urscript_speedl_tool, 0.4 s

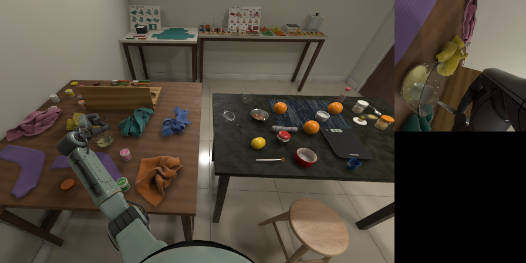R -443 557 631, 42 44 80, -87 -4 48, 0, tips 22 45 129, 25 64 130, 8 53 80, -13 50 72. Base. Head 0 44. Camera 666, 0 70 72, 100 0 0

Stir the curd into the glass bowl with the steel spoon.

speedl(in_tool([-0.013, 0.059, 0.035, 0.00, 0.00, 0.00]), a=5)
rq_move(254)
set_thumb([0.000, 0.000, 0.000])
set_index([0.000, 0.000, 0.000])
set_middle([0.000, 0.000, 0.000])
set_ring([0.000, 0.000, 0.000])
set_base([0.000, 0.000, 0.000])
set_head([0.00, 0.00])
